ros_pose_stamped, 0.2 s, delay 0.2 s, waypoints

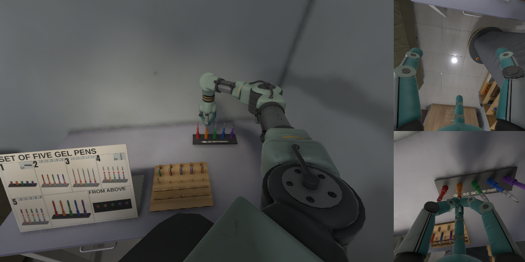R 514 -567 122, 0 0 -100, -99 -11 0, 3, tips 0 -8 146, 8 5 146, -9 5 146. L 359 268 370, 0 1 -100, 0 -100 -1, 142, tips 0 82 147, 71 -41 147, -71 -41 147. Base. Head -45 42. Camera 85 -60 666, 52 -52 -67, -71 -71 0
right_pose: {position: {x: 0.5141, y: -0.5665, z: 0.1220}, orientation: {x: -0.746, y: 0.666, z: 0.001, w: 0.001}}
right_gripper: {position: 0.0030}
right_thumb: {thumb_x: 0.0000, thumb_y: -0.0084, thumb_z: 0.1461}
right_index: {index_x: 0.0076, index_y: 0.0053, index_z: 0.1460}
right_middle: {middle_x: -0.0094, middle_y: 0.0053, middle_z: 0.1463}
left_pose: {position: {x: 0.3590, y: 0.2680, z: 0.3696}, orientation: {x: -1.000, y: 0.002, z: -0.001, w: 0.003}}
left_gripper: {position: 0.1421}
left_thumb: {thumb_x: 0.0000, thumb_y: 0.0820, thumb_z: 0.1466}
left_index: {index_x: 0.0711, index_y: -0.0410, index_z: 0.1465}
left_middle: {middle_x: -0.0711, middle_y: -0.0410, middle_z: 0.1465}
base: {forward: 0.0000, left: 0.0000, turn_left: 0.000}
head: {pan: -0.783, tilt: 0.734}

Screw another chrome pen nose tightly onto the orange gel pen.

right_pose: {position: {x: 0.5148, y: -0.5666, z: 0.1152}, orientation: {x: -0.752, y: 0.659, z: -0.001, w: 0.002}}
right_gripper: {position: 0.0000}
right_thumb: {thumb_x: 0.0000, thumb_y: 0.0050, thumb_z: 0.1383}
right_index: {index_x: -0.0090, index_y: -0.0033, index_z: 0.1350}
right_middle: {middle_x: 0.0091, middle_y: -0.0056, middle_z: 0.1338}
left_pose: {position: {x: 0.3592, y: 0.2687, z: 0.3694}, orientation: {x: -1.000, y: 0.000, z: 0.000, w: 0.000}}
base: {forward: 0.0000, left: 0.0000, turn_left: -0.001}
